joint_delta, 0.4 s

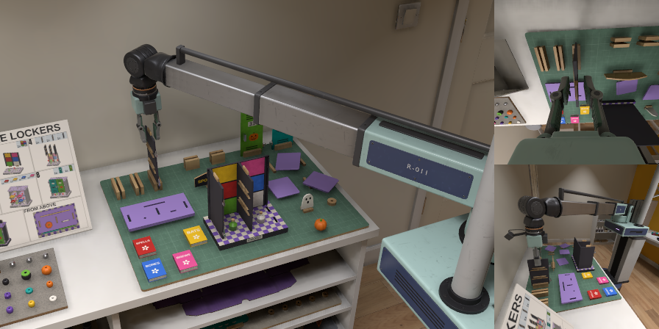R joints -34 91 238 250 -1 -92 34, 840 520 179, 0 -2 -100, 0 -100 2, 25. Torso joints 699. Base. Camera -615 860 1095, 75 -33 -57, -39 -92 1

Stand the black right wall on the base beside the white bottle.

R500497500500500503500475 B500500500
